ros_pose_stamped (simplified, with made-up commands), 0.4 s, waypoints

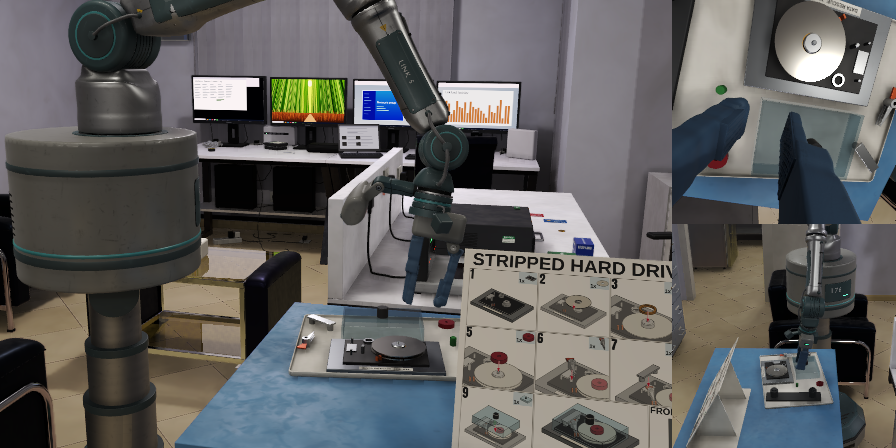R 470 -382 79, -22 -9 -97, -87 46 15, 33. Base. Camera -5 -1391 450, 31 92 -22, 95 -32 1
pose: {position: {x: 0.4704, y: -0.3818, z: 0.0790}, orientation: {x: 0.519, y: -0.846, z: -0.018, w: 0.119}}
gripper: {position: 0.0332}
base: {forward: 0.0000, left: 0.0000, turn_left: 0.000}

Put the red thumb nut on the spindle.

pose: {position: {x: 0.5348, y: -0.3456, z: 0.0527}, orientation: {x: 0.585, y: -0.803, z: -0.003, w: 0.110}}
